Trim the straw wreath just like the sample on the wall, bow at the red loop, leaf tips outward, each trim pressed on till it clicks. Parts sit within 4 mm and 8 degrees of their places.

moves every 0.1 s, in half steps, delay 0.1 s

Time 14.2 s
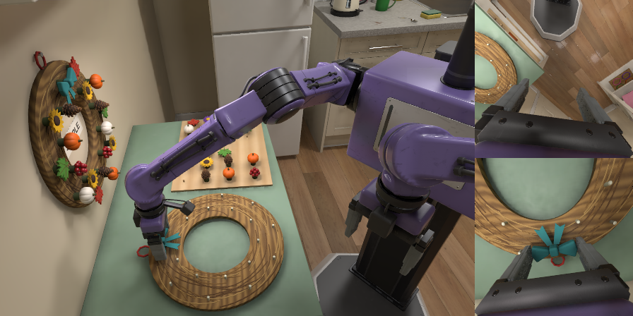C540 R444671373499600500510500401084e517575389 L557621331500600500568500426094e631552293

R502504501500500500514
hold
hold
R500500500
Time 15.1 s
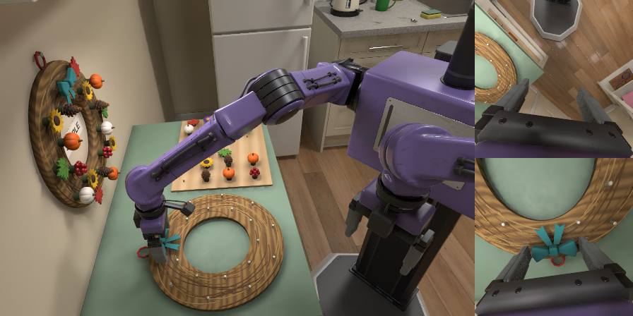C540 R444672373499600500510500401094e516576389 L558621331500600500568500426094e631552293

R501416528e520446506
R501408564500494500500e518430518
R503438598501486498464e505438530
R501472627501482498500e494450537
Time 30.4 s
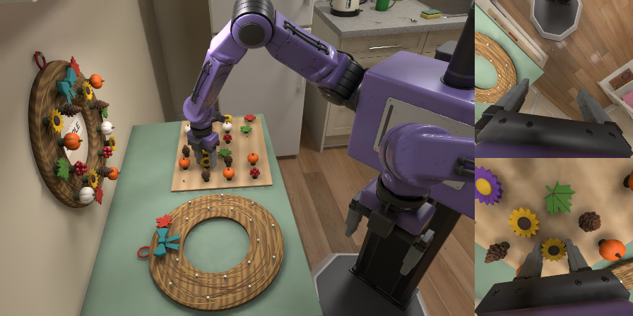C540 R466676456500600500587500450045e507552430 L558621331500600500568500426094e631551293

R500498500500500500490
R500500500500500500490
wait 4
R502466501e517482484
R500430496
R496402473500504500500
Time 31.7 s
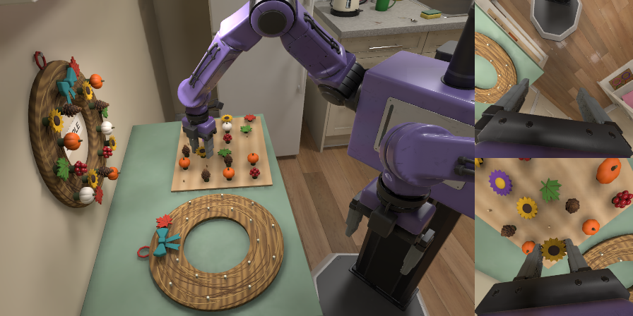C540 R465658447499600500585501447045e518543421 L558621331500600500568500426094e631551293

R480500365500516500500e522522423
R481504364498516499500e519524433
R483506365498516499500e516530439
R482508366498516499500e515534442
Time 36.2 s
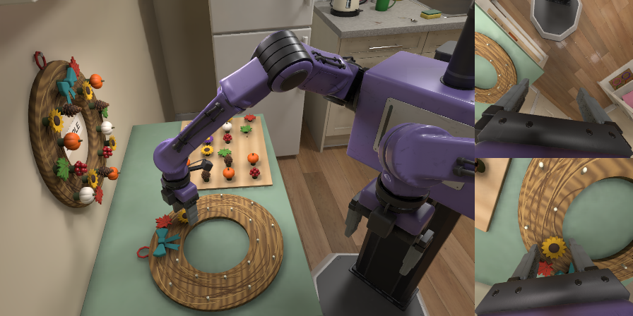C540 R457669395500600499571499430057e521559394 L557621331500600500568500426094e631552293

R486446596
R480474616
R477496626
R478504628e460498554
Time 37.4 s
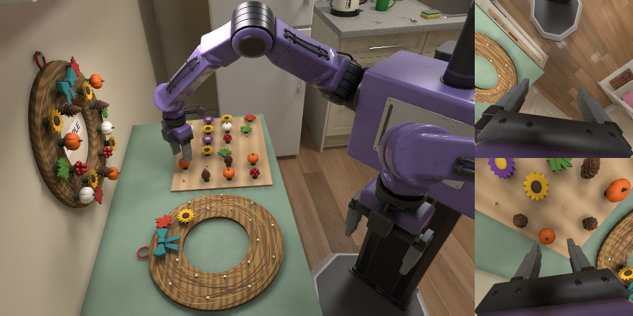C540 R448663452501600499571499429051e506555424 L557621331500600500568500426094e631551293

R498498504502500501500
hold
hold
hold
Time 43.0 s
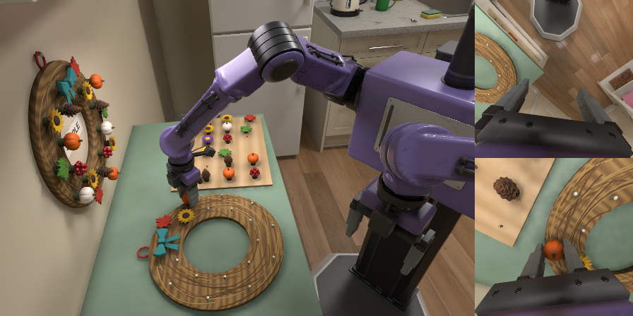C540 R457671410499600500571501430038e516558400 L558621331500600500568500426094e631552293

hold
hold
hold
hold
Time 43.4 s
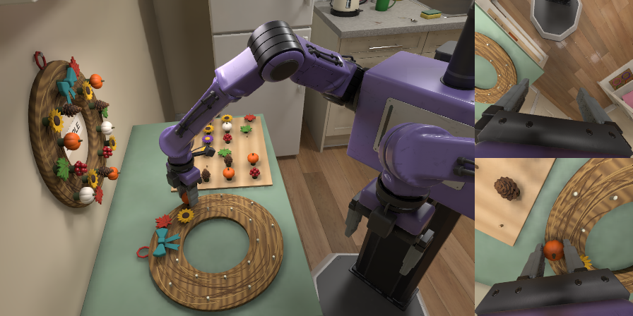C540 R457671410499600501571501430038e517557400 L557621331500600500568500426094e631552293

hold
R500500500
R500502500500500500514
hold
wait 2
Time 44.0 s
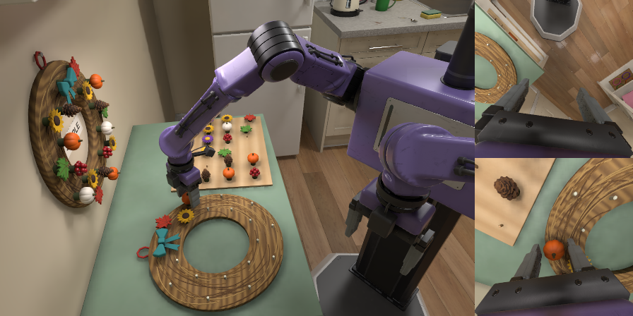C540 R457671410499600501571501430051e517557400 L558621331500600500568500426094e631552293

hold
hold
R503466506
R507434517500502500494
R516420551500514500500e532448517
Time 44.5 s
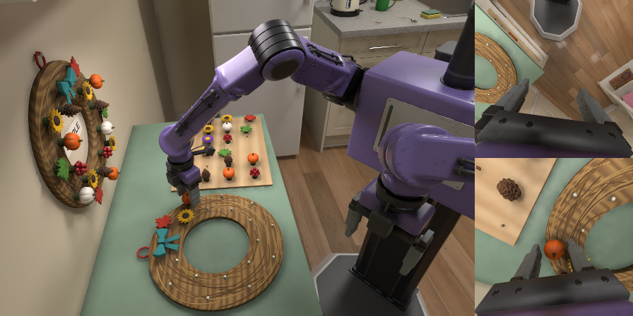C540 R457668411499600501571501430051e517557400 L557621331500600500568500426094e631552293

R528438585500526500500e523456525
R535478611498538499500e503470533
R536514616499542497500
R531528604499538497500
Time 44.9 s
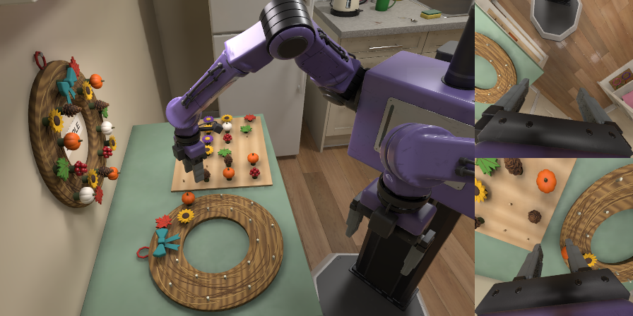C540 R463659426499600500558500419046e522548404 L558621331500600500568500426094e631552293

R524524583501530498500
R515512549500518500500
R509504523
R502500505502502501500
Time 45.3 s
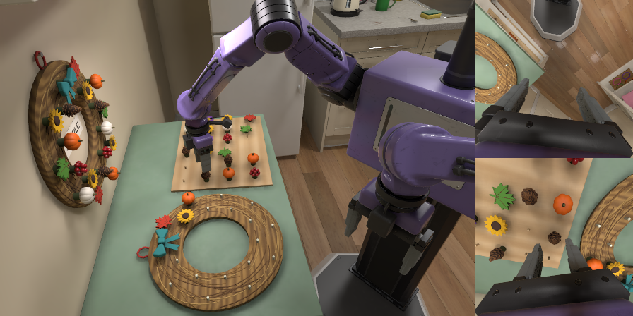C540 R467663440500600499543499410045e518547411 L557621331500600500568500426094e631551293

hold
hold
hold
hold
R503524495
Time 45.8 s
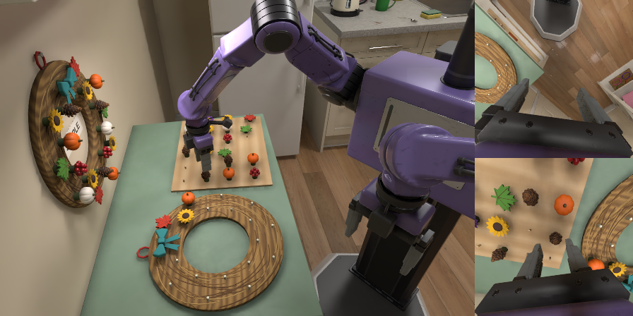C540 R467663440500600500543500410045e517548411 L557621331500600500568500426094e631551293

R504548493
R504562493
R501556498
R500540500e478524502
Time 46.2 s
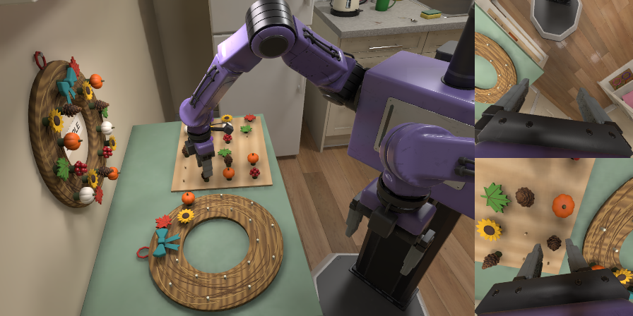C540 R467670439500600500543500410045e514551412 L558621331500600500568500426094e631551293

R502524501e487516500
hold
hold
R500500500
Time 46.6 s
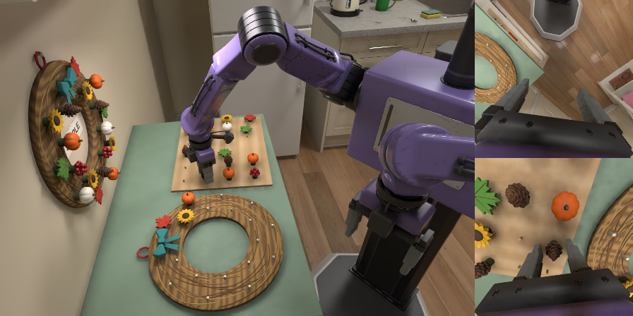C540 R467675439500600500543500410045e511554412 L558621331500600500568500426094e631551293

hold
hold
R500498500500500500460
R500498500500500500460
R500498500500500500466
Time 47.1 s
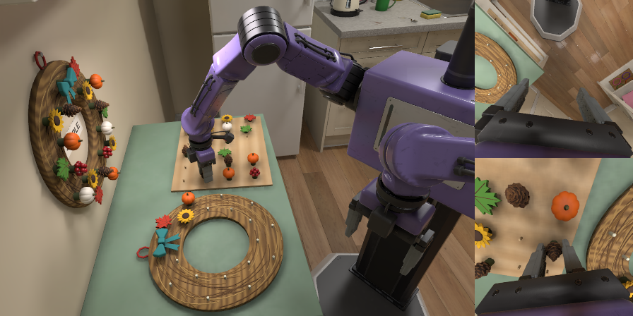C540 R467675439500600500543500410031e511554412 L558621331500600500568500426094e631551293

hold
hold
R500470500
R500440496
R502408479500502500500
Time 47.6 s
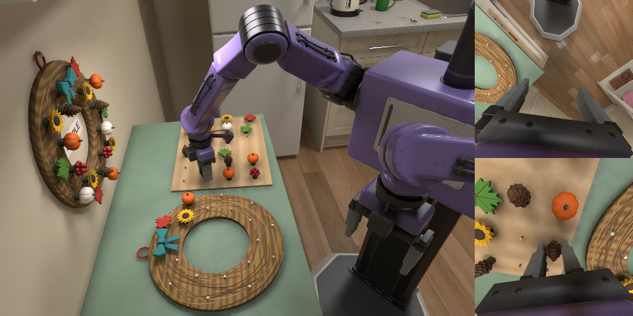C540 R467673439500600500543500410031e512553412 L557621331500600500568500426094e631551293

R508402455500504500500e571456463
R512424421500506500500e574472446
R518458392499508497500e566490440
R519490372499508497500e555506438
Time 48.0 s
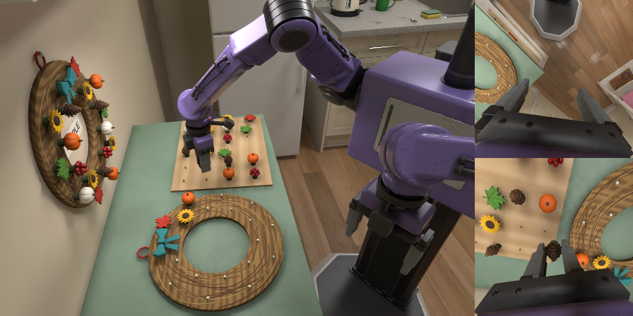C540 R468657430499600500541501409031e523545406 L558621331500600500568500426094e631551293

R518506372499508497500
R516512391498508499500e533510463
R512508416e519502485
R507504452e505494503
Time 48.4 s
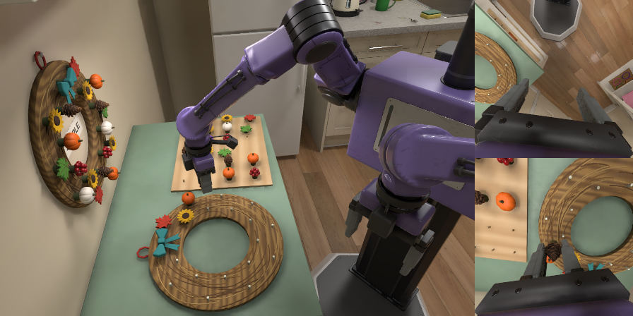C540 R471658408500600501536501407031e532547395 L558621331500600500568500426094e631551293

R502500479e497492510
Re493490514
R500500500
Re497494510
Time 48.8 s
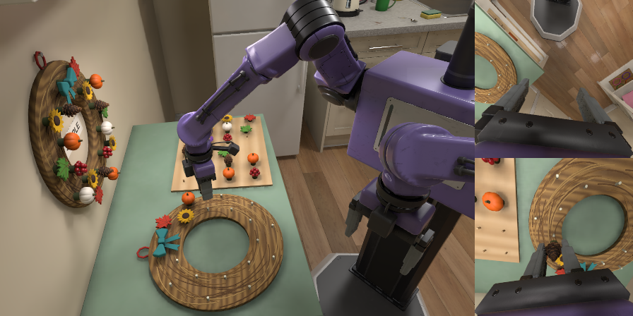C540 R472658404500600500535500406031e533546396 L557621331500600500568500426094e631551293

R501500498
hold
R500500500
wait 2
R499534502502502501500
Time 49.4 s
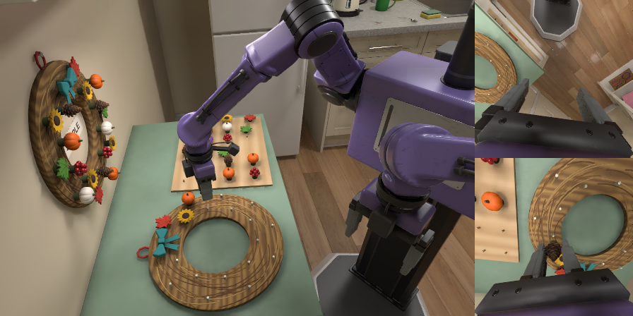C540 R472658403500600500535500406031e532545398 L558621331500600500568500426094e631552293

R497566501
R497576501
R496560498
R500540500
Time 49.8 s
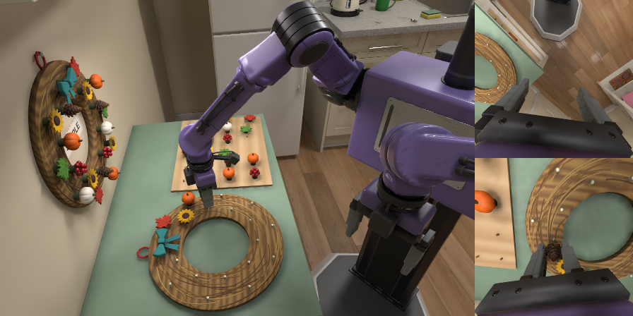C540 R471667404500600501535501406031e527550397 L558621331500600500568500426094e631552293

R502530501
R502522501
R502512501501500498500
hold
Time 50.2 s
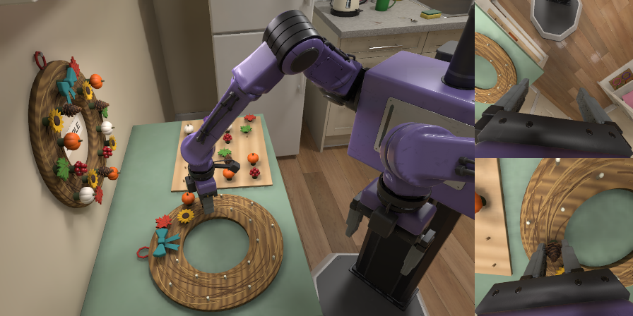C540 R471672403499600500535501406031e524552397 L558621331500600500568500426094e631551293

hold
R500512500
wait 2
R500504500
R500496500
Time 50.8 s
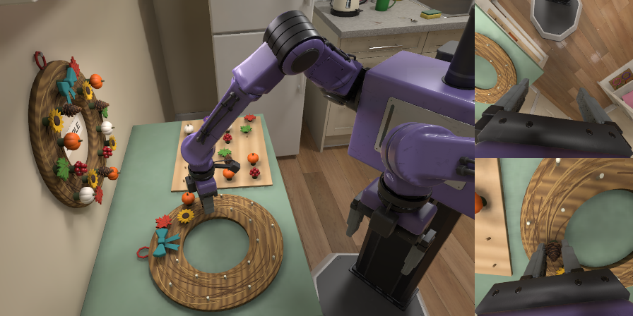C540 R471672404499600501535501406031e524553397 L558621331500600500568500426094e631552293

R500494500
hold
hold
hold
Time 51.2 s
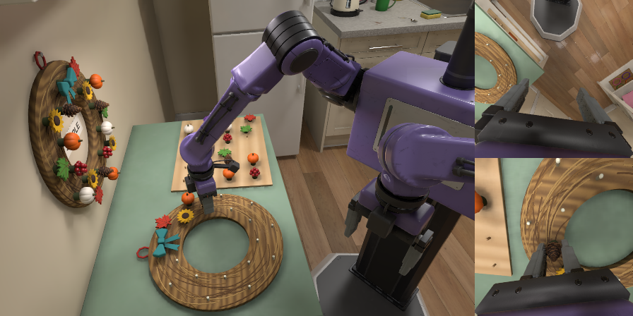C540 R471672404500600501535501406031e524552397 L557621331500600500568500426094e631552293

hold
hold
R500500500
R502502501500500500515
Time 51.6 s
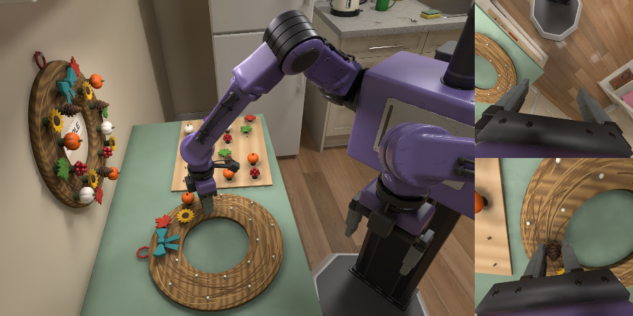C540 R471672404500600501535501406031e525552396 L557621331500600500568500426094e631552293

hold
hold
hold
hold
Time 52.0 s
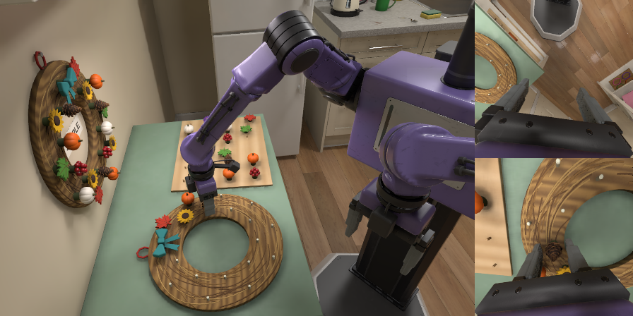C540 R471672404500600501535501406046e524552397 L558621331500600500568500426094e631551293

hold
R502462505
R505426516500502500500e539460507
R514414550500510500500e543448521
R525434585500520500515e531452532
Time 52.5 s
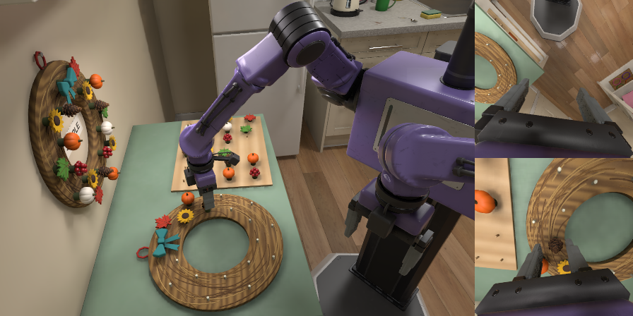C540 R472664405500600501534501406046e527549397 L557621331500600500568500426094e631551293

R533464614500528500500e511460544
R533486626500532500500e495470549
R535498631501534498500e485478551
R537500632501534498500e478484554
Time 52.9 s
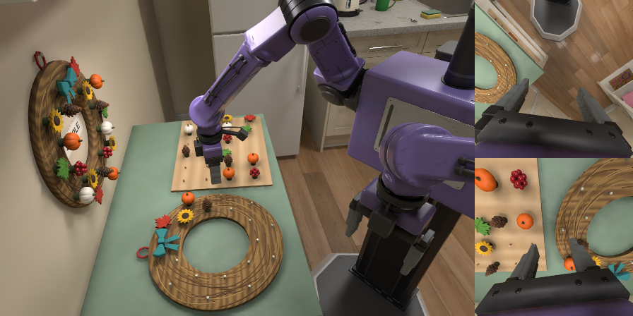C540 R478658425499600500517500402061e531541404 L558621331500600500568500426094e631551293

R537500632501534498500e476486555
R539500633500534500500e474490559
R536500634500536500500
R538502635502536501500
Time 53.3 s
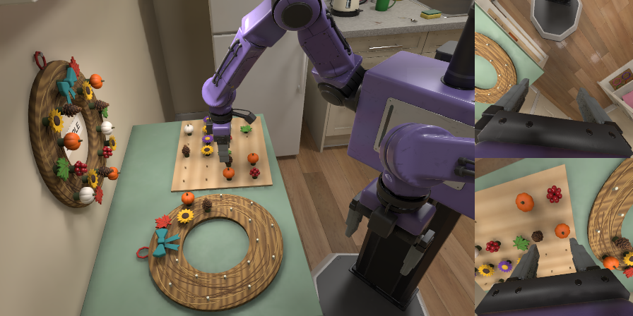C540 R485658449500600500496500400061e527538415 L558621331500600500568500426094e631552293

R536502634503534499500
R539502633503534499500
R537508632503534499500
R537516632502536501500e464518578
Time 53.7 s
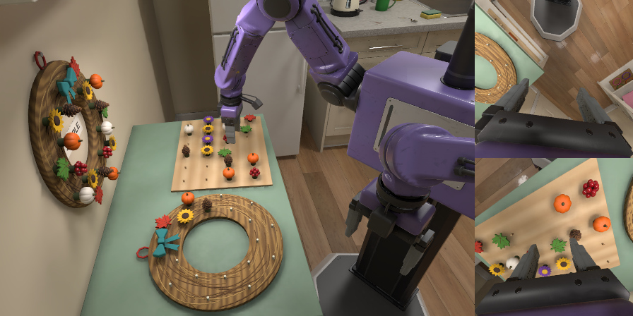C540 R491658473500600499475500403061e522537428 L558621331500600500568500426094e631552293

R535522631502534501500
R534524629503534499500
R531520613503530499500
R525512594503524499500
